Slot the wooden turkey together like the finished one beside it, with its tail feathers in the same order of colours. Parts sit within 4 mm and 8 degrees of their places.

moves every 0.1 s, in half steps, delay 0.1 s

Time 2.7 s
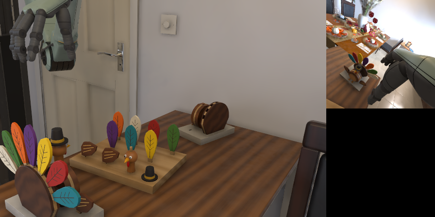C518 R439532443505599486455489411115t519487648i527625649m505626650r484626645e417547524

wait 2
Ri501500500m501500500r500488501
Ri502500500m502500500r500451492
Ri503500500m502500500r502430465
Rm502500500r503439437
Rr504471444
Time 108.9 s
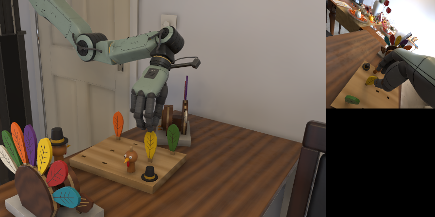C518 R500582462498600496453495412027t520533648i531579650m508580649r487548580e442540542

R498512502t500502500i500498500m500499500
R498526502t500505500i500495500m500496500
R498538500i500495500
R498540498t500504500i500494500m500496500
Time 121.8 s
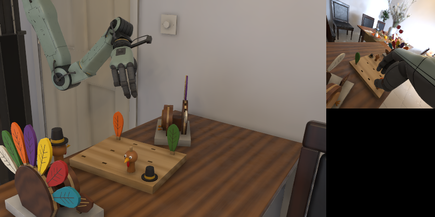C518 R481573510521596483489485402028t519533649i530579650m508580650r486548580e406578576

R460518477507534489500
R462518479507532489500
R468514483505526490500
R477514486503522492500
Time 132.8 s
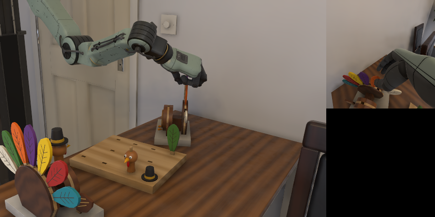C518 R528560510511576564599495489027t519533649i530580650m508579650r486548580e432542532

R490510479475478488500
R490514479475478486500
R490514479475478486500
R488514479475478488500
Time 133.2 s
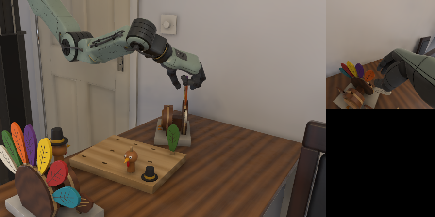C518 R526563504509586551599485507027t519533649i530580650m508580650r486548580e433538529

R488516481475478488500
R488516481475478486500
R488516479475478486500
R488516479475478488500
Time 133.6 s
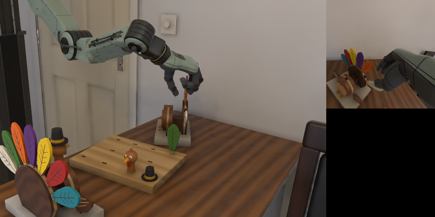C518 R524567499511593535594478528027t519533649i530580650m508580650r486548580e433537527

R488516481475478488500
R488516481475478486500
R488516481475480486500
R488516479475480488500
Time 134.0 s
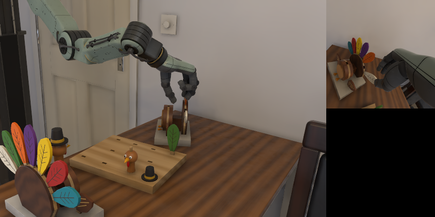C518 R521570494517597519585476548027t519533649i530580650m508580650r486548580e432537526

R486516479475478488500
R486516479475478488500
R486518479475478488500
R486518479475478486500
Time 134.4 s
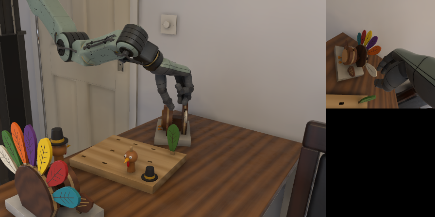C518 R519574488525597503573479565027t519533649i530580650m508580650r486548580e430538526

R486518479475478486500
R488518479475478488500
R488518479475480488500
R486516481477480488500
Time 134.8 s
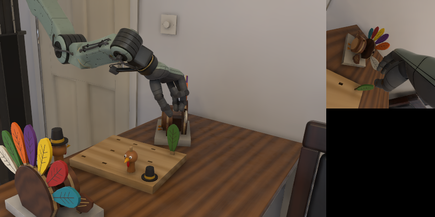C518 R517578483536593490559487580027t519533649i530580650m508580650r486548580e428540526

R489514483481482490500
R491512485483486491500
R493510491488490495500
R496506494492494497500
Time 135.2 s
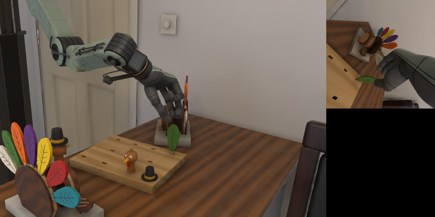C518 R515581479545588482547494588027t519533649i530580650m508580650r486548580e425542526

R498502496496496498500
hold
hold
hold
